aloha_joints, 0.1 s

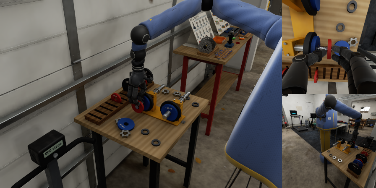R joints 103 15 -111 102 -72 8 76, 717 24 146, 0 0 -100, -18 98 0, 15, tips 0 -19 176, 15 19 178, -15 19 177. Torso joints 737. Base. Camera -73 807 831, 61 -62 -50, -71 -70 1
[1.804, 0.266, -1.932, 1.784, -1.249, 0.148, 1.319, 0.10, 0.000, -0.019, 0.176, 0.015, 0.019, 0.178, -0.015, 0.019, 0.177, 0.737, 0.000, 0.000, 0.000]

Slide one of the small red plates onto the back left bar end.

[1.849, 0.261, -1.951, 1.783, -1.231, 0.189, 1.321, 0.16, 0.000, -0.025, 0.176, 0.015, 0.023, 0.178, -0.015, 0.022, 0.177, 0.737, 0.000, 0.000, 0.001]
